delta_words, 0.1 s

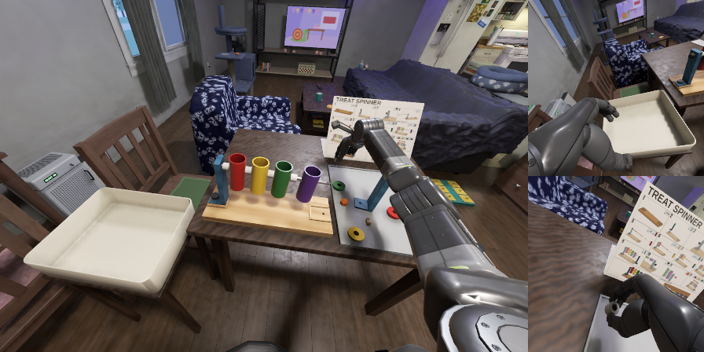R 345 486 669, -16 99 -1, 33 7 94, 16, tips 15 32 124, 24 65 125, 7 62 125, -10 42 56, -22 42 51. L -550 301 197, 35 94 5, 12 1 -99, 68, tips 15 -5 124, 24 -88 125, 6 -88 126, -10 -40 66, -21 -39 60. Base. Head -21 37. Camera 579, 2 67 74, 100 -4 0

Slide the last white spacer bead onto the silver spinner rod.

R left 9 up 47 near 17 tipnear 1 cw 2 tipleft 10 close 15t501511496i499492498m500495497r500500500l501499501 L right 0 open 1t500501500i500500500m500500500l500500500 B500500500
